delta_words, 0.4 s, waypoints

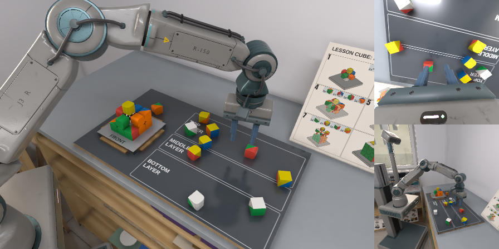R 150 486 515, 1 100 0, -96 1 29, 38. Camera 1351, 0 65 76, 100 -1 0

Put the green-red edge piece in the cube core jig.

R right 22 down 12 near 13 cw 11
